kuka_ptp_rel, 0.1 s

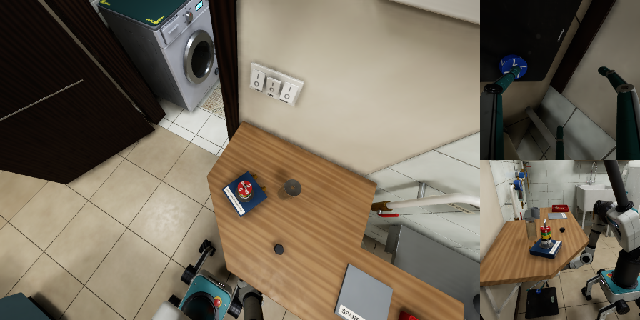R joints 41 -11 28 57 40 -15 -64, 754 -274 125, 81 -5 -58, 58 -5 81, 175, tips 0 -99 199, 83 48 199, -83 48 200. Torso joints 30. Base. Camera 482 23 1460, 31 18 -93, 48 -88 0

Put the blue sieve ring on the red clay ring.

PTP_REL {A1 -0.51, A2 -0.98, A3 0.96, A4 1.42, A5 -2.24, A6 -1.42, A7 0.92}
